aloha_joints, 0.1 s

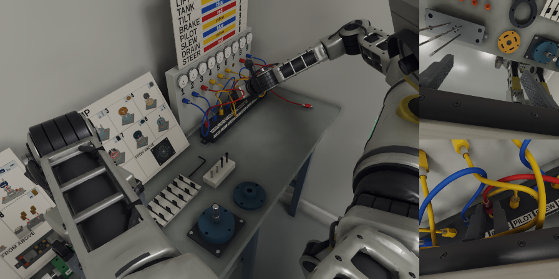R joints 87 51 -116 90 29 -48 -87, 607 -345 97, 72 -23 -65, -30 -95 1, 13. L joints -16 118 21 100 117 -89 19, 386 406 317, 0 0 -100, 0 -100 0, 110. Torso joints 435. Base. Camera 117 502 735, 45 -60 -67, -82 -57 -4
[-0.277, 2.060, 0.372, 1.745, 2.043, -1.545, 0.328, 1.00, 1.518, 0.896, -2.021, 1.572, 0.503, -0.840, -1.515, 0.12, 0.435, 0.000, 0.000, 0.000]

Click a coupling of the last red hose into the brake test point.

[-0.277, 2.060, 0.372, 1.745, 2.043, -1.545, 0.328, 1.00, 1.474, 0.895, -2.012, 1.562, 0.414, -0.833, -1.449, 0.00, 0.435, 0.000, 0.000, 0.000]
